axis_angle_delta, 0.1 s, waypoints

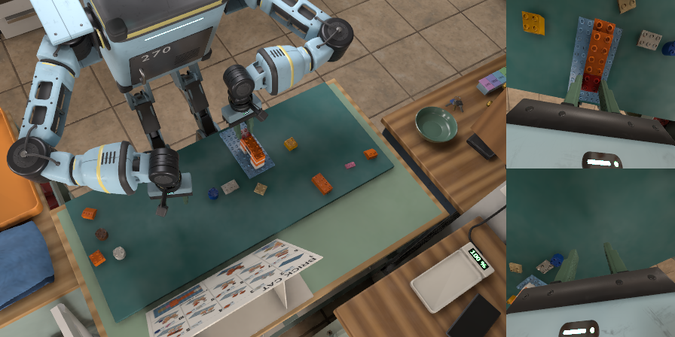R 479 -193 898, 0 1 -100, -40 -92 -1, 48. L 374 95 896, 18 1 -98, 3 -100 -1, 31. Base. Camera 981 -294 2019, -38 27 -88, 51 86 4

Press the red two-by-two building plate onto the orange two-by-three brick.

right position: 0.0 0.1 -0.1; rotation: 0.14 0.53 0.83 0.9
left position: 0.0 0.0 -1.0; rotation: 0.14 0.94 0.30 0.3; gripper: 1.9
base: -0.1 0.0 0.0
